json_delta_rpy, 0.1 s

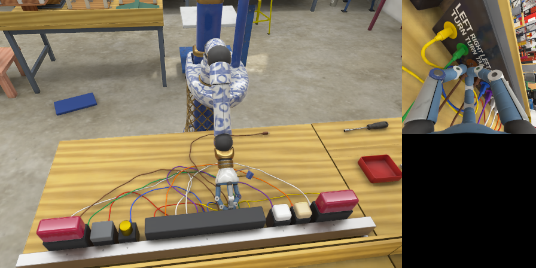R 812 -56 59, 85 -2 -53, 25 -87 43, 4, tips 0 -13 146, 3 1 142, -11 7 146. Base. Camera 1290 -248 962, -69 11 -72, 13 99 2

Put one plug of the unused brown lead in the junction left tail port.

{"arm": {"position": {"x": 2.5, "y": 0.0, "z": 0.0}, "grip": 0.00, "index": {"index_x": -1.6, "index_y": -0.3, "index_z": -1.0}, "middle": {"middle_x": 1.9, "middle_y": 2.1, "middle_z": -0.4}}}
